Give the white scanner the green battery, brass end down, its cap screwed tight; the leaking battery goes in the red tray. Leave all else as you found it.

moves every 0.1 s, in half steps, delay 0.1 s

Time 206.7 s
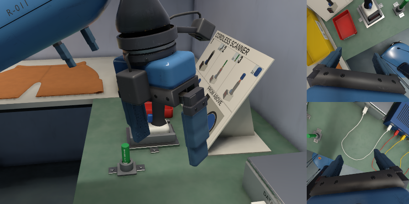C525 R506550326516599501572489432094e421517323 L447550446539592507450528418094e351521421

hold
B502501498
B508502492
B515504483
B521506476
B527507470
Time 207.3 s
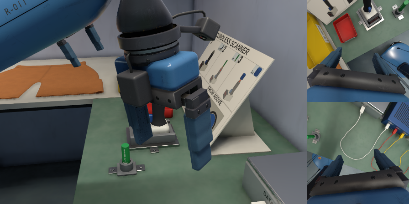C525 R508550322516599500569489428094e423517324 L455549445540592506446528421094e359521425

B531508467
B532508465
B531508465
B529507467
B525507472
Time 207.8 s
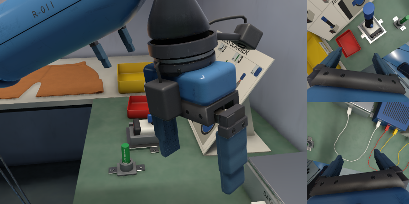C525 R516550314516599498559489420094e431517325 L479550443540592500436528428094e380521434

B519505478
B513504485
hold
hold
hold
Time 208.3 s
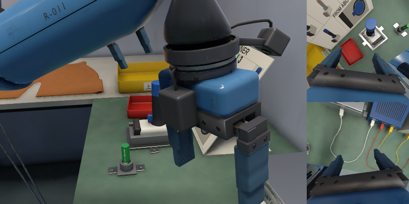C525 R519551310516599497555489417094e434517326 L488550441540592498433528431094e388521437

hold
hold
hold
R503500512 L502502504498496500500
R499500528502498498500 L499502508496492498494
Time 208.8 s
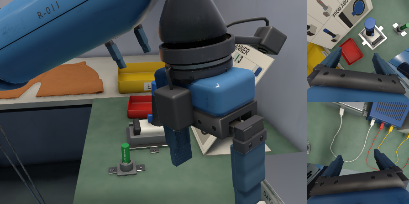C525 R518550310516599497555489417094e434517326 L487550440540592498433528431094e388521437

R492498549503494494500 L496504516494486497500
R490498569505494493496 L494506521490482497487
R490498587505492491500 L493506525487476494500
R493500600505492489494 L495508528485472492490
R492500606507492489500 L494510532485472494500
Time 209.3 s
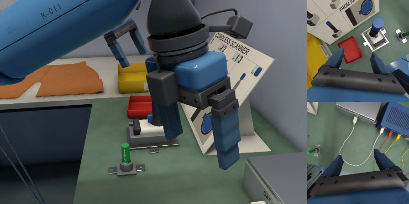C525 R516550331523597502560487421094e427519331 L486551446545589497450522416074e384522437

R492500606507490489500 L494510532485472494494
R492500606507490489500 L495510530485472494500
R490500604505490491496 L495508530485472494493
R490498604505490493500 L495508530485472494500
R490498604502492496500 L495508530485474494495
